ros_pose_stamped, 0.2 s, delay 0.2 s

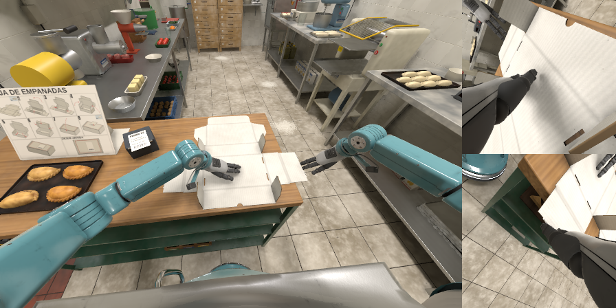R 475 -451 35, 26 -56 -79, 27 83 -50, 28, tips 55 104 74, 27 143 97, 4 151 105. L 487 30 7, 31 22 -93, -16 97 18, 31, tips 55 -104 74, 25 -145 95, 3 -155 101. Base. Camera 120 -7 558, 65 -6 -76, -9 -100 0
right_pose: {position: {x: 0.4749, y: -0.4510, z: 0.0348}, orientation: {x: 0.093, y: 0.941, z: -0.280, w: 0.165}}
right_gripper: {position: 0.0282}
right_thumb: {thumb_x: 0.0552, thumb_y: 0.1039, thumb_z: 0.0743}
right_index: {index_x: 0.0266, index_y: 0.1430, index_z: 0.0973}
right_middle: {middle_x: 0.0043, middle_y: 0.1510, middle_z: 0.1052}
left_pose: {position: {x: 0.4869, y: 0.0299, z: 0.0065}, orientation: {x: -0.064, y: 0.979, z: 0.102, w: 0.164}}
left_gripper: {position: 0.0311}
left_thumb: {thumb_x: 0.0553, thumb_y: -0.1036, thumb_z: 0.0742}
left_index: {index_x: 0.0253, index_y: -0.1447, index_z: 0.0951}
left_middle: {middle_x: 0.0033, middle_y: -0.1547, middle_z: 0.1007}
base: {forward: 0.0000, left: 0.0000, turn_left: 0.000}

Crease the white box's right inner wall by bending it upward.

right_pose: {position: {x: 0.4790, y: -0.4445, z: 0.0595}, orientation: {x: 0.085, y: 0.953, z: -0.241, w: 0.164}}
right_gripper: {position: 0.0301}
right_thumb: {thumb_x: 0.0553, thumb_y: 0.1038, thumb_z: 0.0743}
right_index: {index_x: 0.0269, index_y: 0.1441, index_z: 0.0963}
right_middle: {middle_x: 0.0047, middle_y: 0.1545, middle_z: 0.1001}
left_pose: {position: {x: 0.4863, y: 0.0315, z: 0.0018}, orientation: {x: -0.062, y: 0.978, z: 0.119, w: 0.161}}
left_gripper: {position: 0.0286}
left_index: {index_x: 0.0283, index_y: -0.1426, index_z: 0.0980}
left_middle: {middle_x: 0.0053, middle_y: -0.1528, middle_z: 0.1016}
